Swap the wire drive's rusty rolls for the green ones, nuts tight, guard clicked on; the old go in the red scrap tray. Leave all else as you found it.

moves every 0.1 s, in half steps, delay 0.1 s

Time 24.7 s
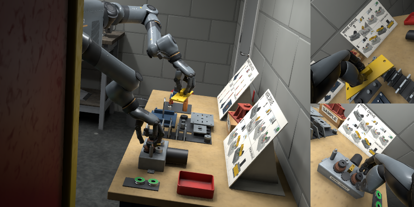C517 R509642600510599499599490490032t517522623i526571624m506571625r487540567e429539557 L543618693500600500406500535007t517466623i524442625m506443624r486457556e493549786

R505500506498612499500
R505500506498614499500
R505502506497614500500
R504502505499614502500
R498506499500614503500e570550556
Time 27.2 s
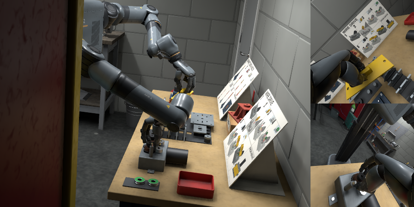C517 R511645600493599509439489579032t517522623i526571624m506571624r487540567e454568572 L543618693500600500406500535007t517466623i524442625m506443624r486457556e493549786

hold
R500500500500496500500i500496500m500495500
Rt500504500i500497500m500495500
R500500500500496500500i500497500m500500499
Rt500503500i500497500m500501499
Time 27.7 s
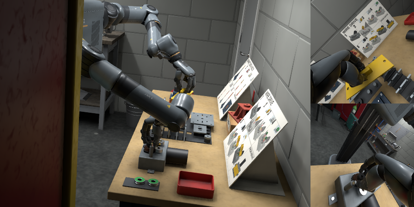C517 R511645600493599509437488577022t517528623i525567624m506566625r487540567e455568572 L543618693500600500406500535007t517466623i524442625m506443624r486457556e493549786

R501500498500496500500t500499500i500499500m500501500
R500500500500494500500t501508498i500497499m500494499r500500499
R500500500500478500500t502518495i499492498m500489497r500500497
R502500501498456499500t502525491i499488496m500486495
R500500503498426499500t501516495i499492498m500491497r500500497
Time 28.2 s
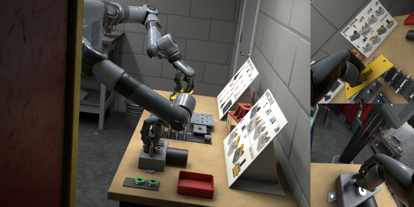C517 R511645600492599508428488568018t517531623i525565624m506565624r487540565e457568574 L543618693500600500406500535007t517466623i524442625m506443624r486457556e493549786

R501500506500402500500r500500497
R500500507500390500500t502517494m500490496r500500497
R498500506498388499500t502520493i499491498m500489496r500500497
R497500508498386499500t502523491i499490497m500488495r500500497
R495500506499386502500
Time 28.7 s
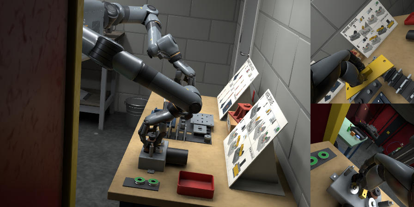C517 R512645600490599498402490483017t518531623i525565624m506564624r487540560e468562584 L543618693500600500406500535007t517466623i524442625m506443624r486457556e493549786

R494502505499386502500m500489495r500501498e510450503
R492500504500388500500r500501498e505440496
R492500504500388500500e495442486 Le500504500
R490502503500386500500e491444483
R490500500500388500500i499490497r500501499
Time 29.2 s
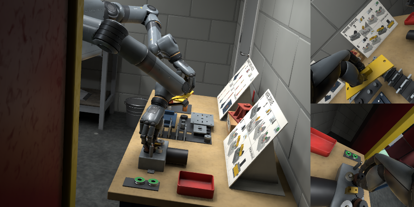C517 R512645601495599490457489410017t518531623i525565624m506564624r487541557e471549584 L544618693500600500406500535007t517466623i524442625m506443624r486457556e493549786

R490500500500386500500
R491502498500388500500
R491500496500388500500
R494500495500386500500
R495502494502386501500
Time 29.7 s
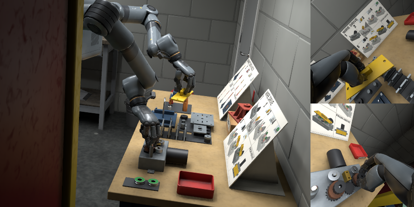C517 R511645601507599491564488424017t518531623i525565624m506564624r486542556e463534577 L543618693500600500406500535007t517466623i524442625m506443624r486457556e493549786

R495502494503394500500e417476444
R495502496503400500500e383516423
R495502494502398501500e382530430
R497502490500390500500t501522492r500501500e425508463
R499502494501386498500
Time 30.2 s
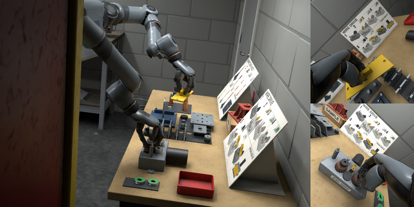C517 R510645601510599501599490512017t518532622i525566624m506564624r486542556e440531562 L543618693500600500406500535007t517466623i524442625m506443624r486457556e493550786

R501502496503388500500e562468537
R502502497502404501500e582472550
R502500497503424500500
R501500498502452501500e542500527
hold
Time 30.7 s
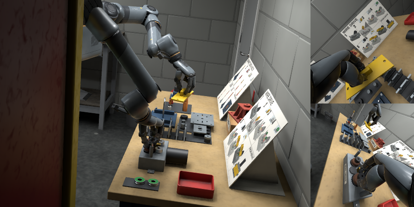C517 R509645600507599509555489583017t517532622i525565624m506565624r486543556e450525569 L543618693500600500406500535007t517466623i524442625m506443624r486457556e493550786

hold
R500500500502500501500t502519494i499490497m500489496
R500502500502498501500t501509498i500496499m500495499
R500502500500496500500t500499500i500501500m500500499
Rm500501500
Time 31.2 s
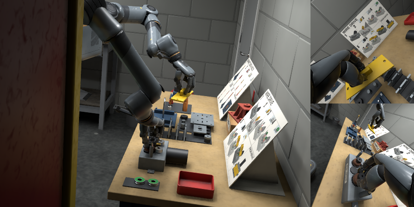C517 R510645600506599510550489586018t517531623i525565624m506565624r486543556e453525571 L543618693500600500406500535007t517466623i524442625m506443624r486457556e493550786

R500502500500498500500t500499500i500502500m500502500
R500500500502502501500t500499500i500502500m500502500
R499492502502528501500t500497500i500504500m500504500
R499484502500556500500t499494500i500504500m500504500r500498504
R496484502501576498500t500493500i500502500r500497506
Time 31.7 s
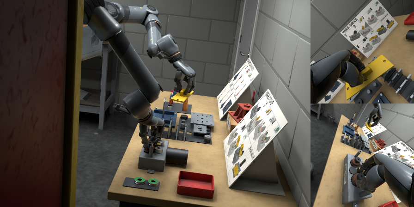C517 R510644600506599509561489578025t517527623i526570624m506569624r486543556e452525570 L543619693500600500406500535007t517466623i524442625m506443624r486457556e493550786

R495490504501586498500t500496500r500498507
R493496502500586500500r500499506
R494498498499582502500r500500504e418570455
R496498495499578502500
R504496501500588497500r500500501
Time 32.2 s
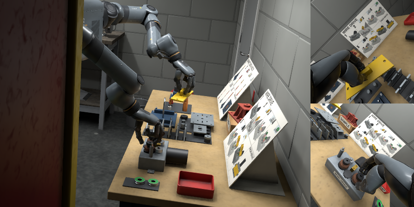C517 R509643601510599502597490522032t517522623i526571624m506571624r487540565e432533558 L543618693500600500406500535007t517466623i524442625m506443624r486457556e493550786

R504498505500600497500r500500501e538548506
R504498508500610497500
R507498508498614499500
R505500506497614500500
R506500505497614500500
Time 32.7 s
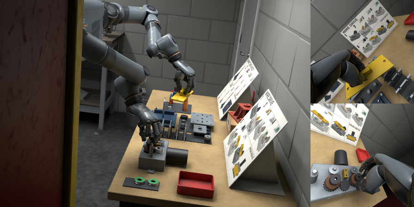C517 R510642601509599494575489435032t517522623i526571624m506571624r487540567e442547561 L543618693500600500406500535007t517466623i524442625m506443624r486457556e493550786

R502504501499614502500t500500501
R502506501500614500500m500502501e565548557
R504502501502612501500e568516562
R506500502500612503500e564488558
R508500503499612502500e553480553
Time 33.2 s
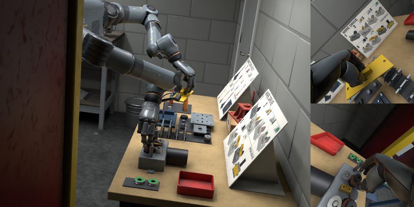C517 R510642601497599490471489405033t517522624i526571624m506571625r487540567e461559575 L543618693500600500406500535007t517466623i524442625m506443624r486457556e493550786

R507500500500612500500e543484546
R508498496498614499500e521500529
R508498493500614500500e502524511
R505500494501614498500
R502502494501612498500
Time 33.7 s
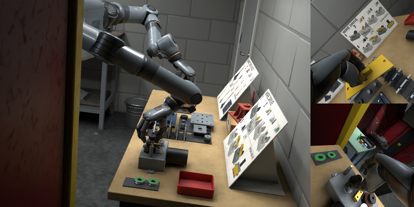C517 R511642601488599497403488478032t517522624i526571624m506572625r487540567e469559584 L543618693500600500406500535007t517466623i524442625m506443624r486457556e493550786

R502504494500612500500 Lt505462479i498526487m500520489
R500508493500612500500
R499512494500602500500
R499518494501582498500
R501514496501552498500
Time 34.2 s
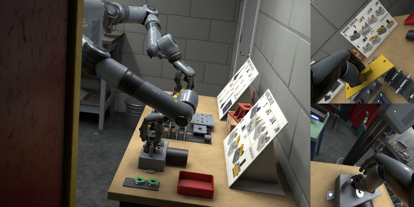C517 R511643600491599508427488568032t517522624i526571624m506572625r487540567e459567575 L543618693500600500406500535007t517466623i524442625m506443625r486457556e493550786

R501508498
R503504502498506499500
hold
R500500500
Rt500502500m500499500
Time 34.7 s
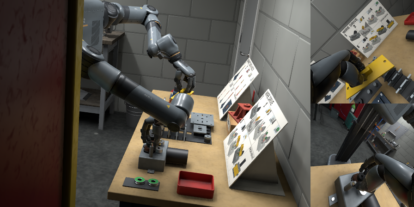C517 R511645600493599509439489579032t517522624i526571624m506572625r487540567e454569572 L543618693500600500406500535007t517466623i524442625m506443625r486457556e493550786

Rt500506500i500496501m500495500
R500500500500498500500t500506500
R500500500500496500500t500506500i500495500m500495500
R500500500500496500500t500505500i499493500m500494500
R500500500500496500500t500505500i499493500m500499500
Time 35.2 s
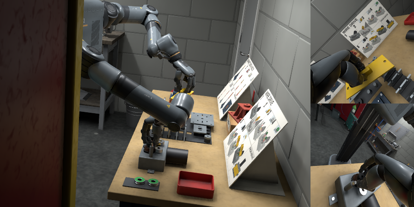C517 R511645600493599509438489578022t517529624i525567625m506567625r487540567e454569572 L543618693500600500406500535007t517466623i524442625m506443625r486457556e493550786

Rt501506498i500496498m500497498
R501502498500498500500t502516495i499493497m500493497r500500497
R501502498500496500500t502519493i499491496m500491496
R502500501500484500500r500500497
R500498503500466500500i499490497m500490496r500500497
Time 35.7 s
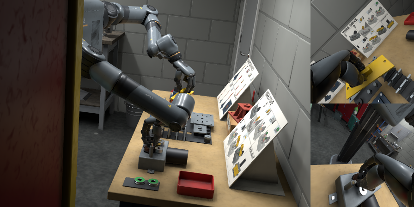C517 R511645600492599508436489576018t517531623i525565625m506566625r487540564e455569573 L543618693500600500406500535007t517466623i524442625m506443625r486457556e493550786

R500500503501438498500r500500497
R501500506501410498500m500491497r500500497
R501500506498394499500
R498500506497388500500t502521493i499488497m500490497r500500497
R498500506497386500500t502524492i499487496m500489496
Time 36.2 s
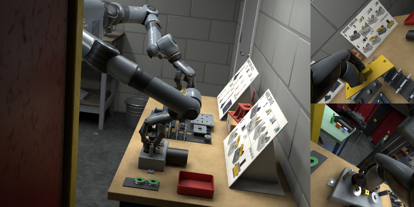C517 R512645600490599502401489512017t517531623i525565624m506564624r487540560e465566582 L543618693500600500406500535007t517466623i524442625m506443625r486457556e493550786

R495500506500386500500t502525491i499487496r500501498
R494500505500386500500t501525491
R494500505500388500500r500501499
R492500504500388500500r500501499
R490500503498388499500
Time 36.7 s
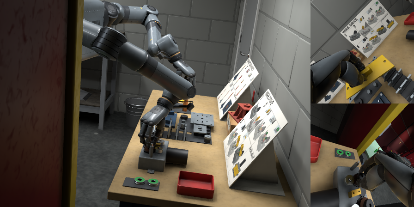C517 R512645601494599491441489420017t517531623i525564625m506564624r487542557e470554584 L543618693500600500406500535007t517466623i524442625m506443625r486457556e493550786

R492500501498386499500e487440480
R490502500500388500500
R491502498500388500500
R491500496500388500500
R491500496500386500500
